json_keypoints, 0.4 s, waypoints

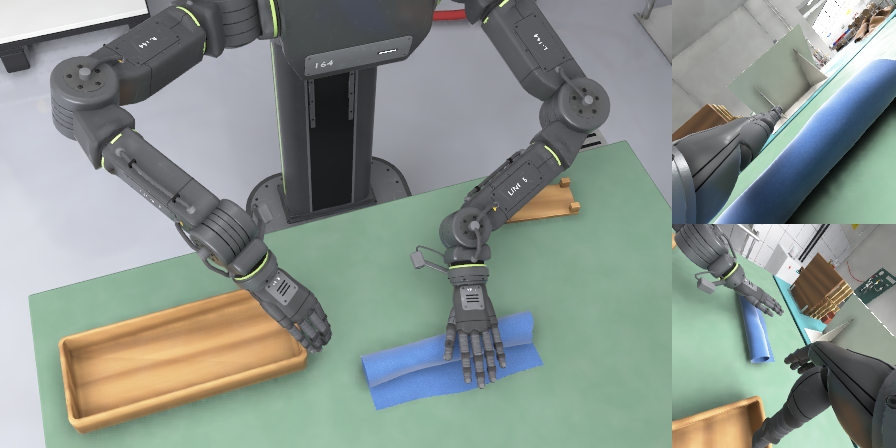R 572 -227 138, 0 1 -100, 72 69 1, 81, tips 12 -11 103, 18 89 104, 3 90 105, -10 90 102, -24 87 86. L 649 23 22, 47 -10 -88, -86 19 -48, 25, tips 47 -87 62, 22 -120 82, 4 -129 86, -15 -122 82, -33 -104 71. Base. Camera 1107 -319 1207, -53 15 -83, 27 96 0
{"right": {"points": [572.1, -227.6, 258.1, 536.0, -261.8, 137.8, 608.7, -192.2, 138.3], "thumb": [12.5, -10.7, 103.1], "index": [17.6, 89.4, 104.1], "middle": [3.2, 89.6, 105.1], "ring": [-10.5, 90.4, 102.2], "little": [-23.7, 87.4, 86.0]}, "left": {"points": [593.3, 34.6, 127.1, 630.2, 26.8, 11.0, 668.6, 18.4, 32.4], "thumb": [47.0, -87.1, 62.1], "index": [22.4, -120.2, 81.8], "middle": [3.7, -128.6, 86.1], "ring": [-14.6, -121.8, 81.7], "little": [-33.3, -104.2, 70.6]}, "base": [0.0, 0.0, 0.000]}

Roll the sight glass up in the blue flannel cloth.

{"right": {"points": [572.0, -227.3, 258.0, 536.0, -261.5, 137.7, 608.7, -192.0, 138.2], "thumb": [12.5, -10.9, 103.4], "index": [17.6, 89.6, 104.5], "middle": [3.1, 89.2, 105.0], "ring": [-10.4, 90.2, 101.9], "little": [-23.7, 88.1, 85.6]}, "left": {"points": [518.8, 32.3, 107.3, 556.0, 26.6, -8.8, 594.8, 20.2, 12.6], "thumb": [46.6, -87.7, 63.0], "index": [22.4, -120.0, 82.0], "middle": [3.7, -128.7, 86.0], "little": [-33.5, -104.8, 70.4]}, "base": [0.0, 0.1, 0.000]}
